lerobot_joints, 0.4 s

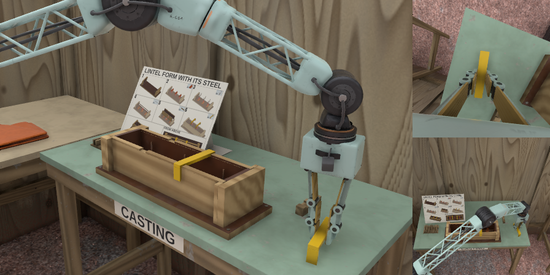R joints 58 66 51 0 63 -69, 592 -888 898, 0 -1 -100, -21 98 -1, 23. Torso joints 153. Base. Camera -268 -1282 1462, 70 63 -35, 67 -74 2
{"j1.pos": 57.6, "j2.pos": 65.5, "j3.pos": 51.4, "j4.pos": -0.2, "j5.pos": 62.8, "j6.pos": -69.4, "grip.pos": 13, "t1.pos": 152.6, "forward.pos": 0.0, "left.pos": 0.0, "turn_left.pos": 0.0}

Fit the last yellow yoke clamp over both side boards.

{"j1.pos": 57.3, "j2.pos": 61.9, "j3.pos": 53.3, "j4.pos": -0.2, "j5.pos": 64.5, "j6.pos": -68.2, "grip.pos": 8, "t1.pos": 152.7, "forward.pos": 0.1, "left.pos": 0.0, "turn_left.pos": 0.0}
